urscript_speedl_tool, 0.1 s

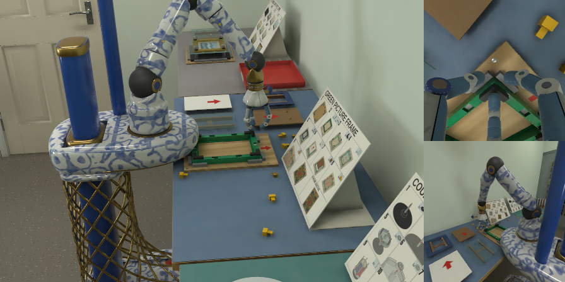R 131 844 1792, 0 100 0, 32 0 -95, 31, tips 0 -23 146, 20 12 146, -21 12 146. Base. Camera 901, -2 45 89, 100 4 0

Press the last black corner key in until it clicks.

speedl(in_tool([-0.003, 0.002, 0.026, 0.00, 0.00, 0.00]), a=5)
rq_move(199)
set_thumb([0.000, 0.000, 0.000])
set_index([0.000, 0.000, 0.000])
set_middle([0.000, 0.000, 0.000])
set_base([0.000, 0.000, 0.00])
